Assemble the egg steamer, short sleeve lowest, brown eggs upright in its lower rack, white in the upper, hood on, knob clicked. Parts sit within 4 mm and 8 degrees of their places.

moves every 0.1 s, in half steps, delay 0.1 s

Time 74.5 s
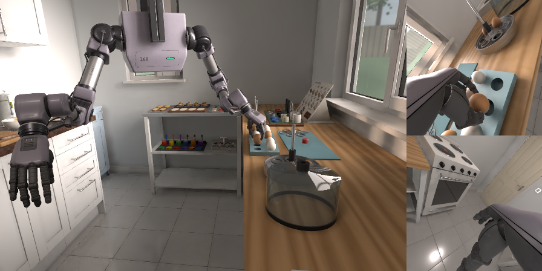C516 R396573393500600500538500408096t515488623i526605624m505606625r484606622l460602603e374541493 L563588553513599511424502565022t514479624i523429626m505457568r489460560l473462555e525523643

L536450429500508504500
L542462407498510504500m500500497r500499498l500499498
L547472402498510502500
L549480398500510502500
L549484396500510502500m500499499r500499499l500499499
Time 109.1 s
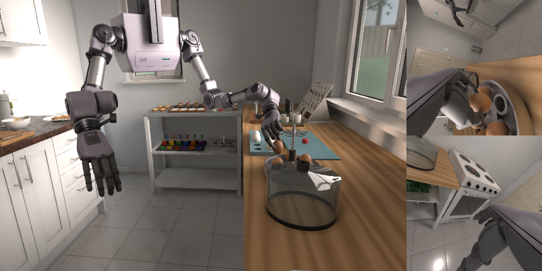C516 R431573402500600500560500420096t515488623i526605624m505606625r484606622l460602603e384541494 L569582487538583459564508576023t514480624i523428625m505455563r488458556l472460551e511544580

hold
hold
hold
L502516502t504486498
L502532502
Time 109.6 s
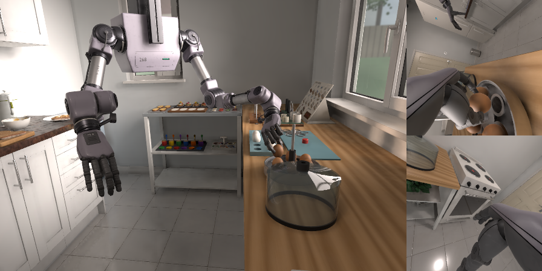C516 R431573402500600500560500420096t515488623i526605624m505606625r484606622l460602603e384541494 L569584487538582458566508575023t514480624i523428625m505455563r488458556l472460551e511544580

L500538502
L500534500
L500528500
L502520500t501489498i499510498
L500512500t500496499i499504499
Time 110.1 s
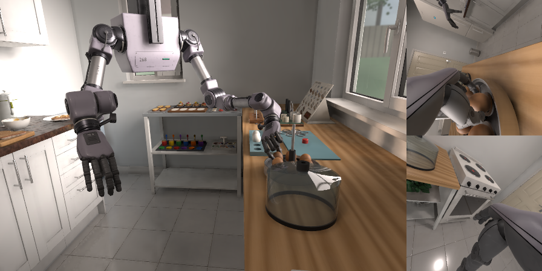C516 R431573402500600500560500420096t515488623i526605624m505606625r484606622l460602603e384541494 L569592488538582458566508575023t516480624i523428625m505455563r488458556l472460551e511544579

L500506500t500501500i500499500
hold
Lt501501500i500499500
L500502500t501501500
Lt500503500i500497500
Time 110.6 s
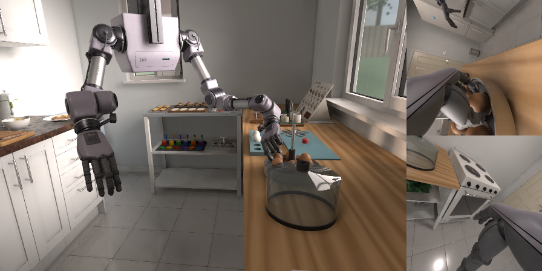C516 R431573402500600500560500420096t515488623i526605624m505606625r484606622l460602603e384541494 L569594488538582458566508575027t516482624i523426625m505455563r488458556l472460551e511544579

Lt500506500i501494500m500501503r500501503l500501502
Lt500505500m500502507r500501505l501502505
Lt500502500i500497500m500502507r500501505l501502506
Lm500500507r500501505l500501505
Lm500500505r500501505l500500504
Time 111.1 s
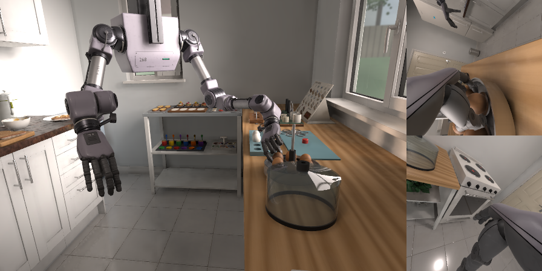C516 R431573402500600500560500420096t515488623i526605624m505606625r484606622l460602603e384541494 L569594488538582458566508575033t516487624i523420625m505457570r488459561l473462556e511544579

hold
Lm500500502
hold
L500498500
L500484500
L500468500502500500500
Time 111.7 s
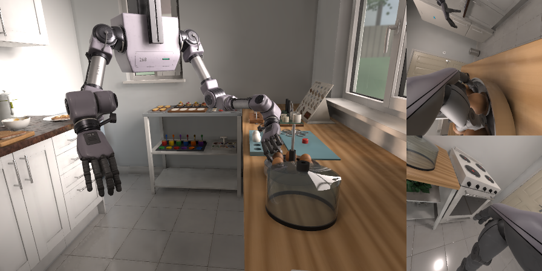C516 R431573402500600500560500420096t515488623i526605624m505606625r484606622l460602603e384541494 L569593488538582458566508575033t516487624i523420625m505457574r489460566l473462559e511544579

L502456502504492502500
L503454506506482504500
L505460514507472507500
L506472523509466509500t500498500i500502500
L510482527507464511500t499495500i499505500
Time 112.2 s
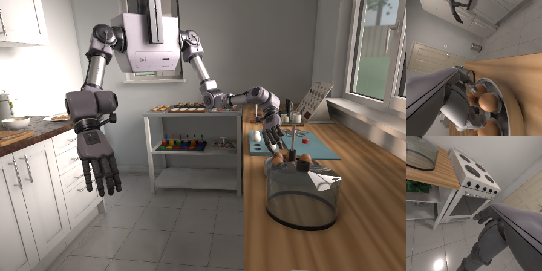C516 R431573402500600500560500420096t515488623i526605624m505606625r484606622l460602603e384541494 L570583490540586467554507584033t516487624i523420625m505457574r489460566l473462559e508546580

L511486531507464511500
L513490533507464511500t500496500i500505500
L513492533505464510500
L515494535505464510500t501492499i500507499m500500498r500500498l500500498
L517494538505462512500t500499500i500501500m500499500r500500501l500501500
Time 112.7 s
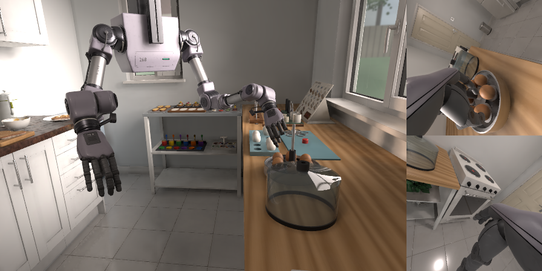C516 R431573402500600500560500420096t515488623i526605624m505606625r484606622l460602603e384541494 L573580499539591485524506597024t515481624i523427625m505457574r489460566l473462559e505548584

L519496540503462512500i500499500m500500501l500500501
L521498542503462512500m500500501
L520498544501464512500
L522496544501464512500
L522498546501464512500
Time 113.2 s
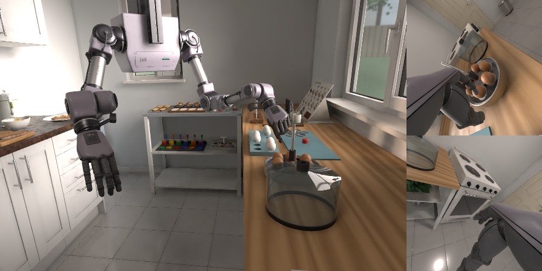C516 R431573402500600500560500420096t515488623i526605624m505606625r484606622l460602603e384541494 L578579511530595499489505599023t515480624i523427625m505456574r489460566l473462560e506549589

L522500544499464512500
L524500546499464512500
L526500550497462512500
L526502550497462512500
L526502552495462512500
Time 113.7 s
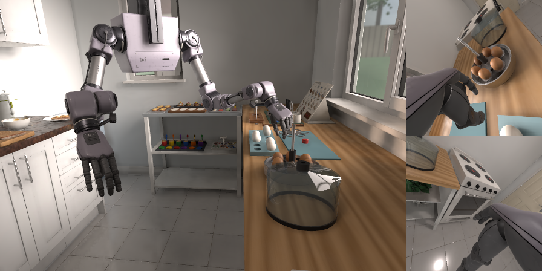C516 R431573402500600500560500420096t515488623i526605624m505606625r484606622l460602603e384541494 L584579523518598506457503590023t515480624i523427625m505456574r489460566l473462560e509550597

L528502553495464512500
L528502553495464512500
L529502555493464509500
L527502555493464509500
L529502559491464509500
